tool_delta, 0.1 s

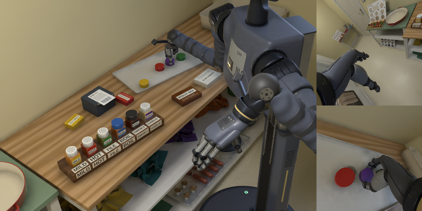R -15 1208 1975, 0 100 -1, -15 1 99, 44, tips 15 16 124, 24 75 125, 6 76 125, -10 40 60, -21 40 55. L 105 774 783, 0 100 0, 96 0 28, 96, tips 15 12 123, 21 -106 124, 4 -106 125, -13 -107 122, -28 -104 102. Base. Camera 1238, -4 61 79, 100 6 0

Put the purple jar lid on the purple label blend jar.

R505489476500500490485t503529493i498485497m500486496r500501497l500501498 L500500500 B500500500
